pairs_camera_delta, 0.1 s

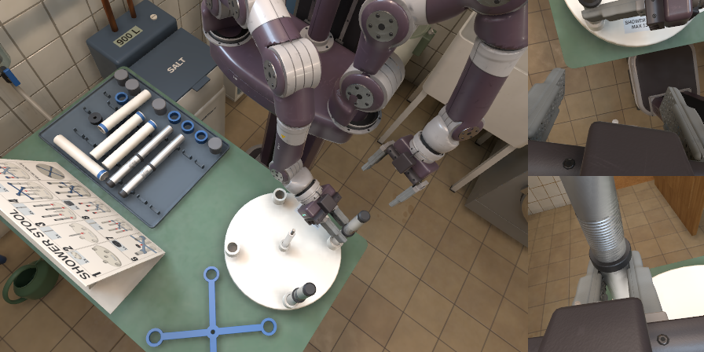R 200 142 876, 66 74 12, -67 65 -36, 24. L 278 17 831, -44 56 71, -52 -80 31, 94. Base. Camera 968, 10 -42 -90

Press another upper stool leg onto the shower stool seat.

R: position x=+1 y=+0 z=+1 rotation rx=-0.6 ry=-0.3 rz=+0.1 grip=-24 | L: position x=+0 y=+0 z=+0 rotation rx=+0.1 ry=+0.0 rz=+0.0 | base forward=+0 left=+0 turn_left=+0.0
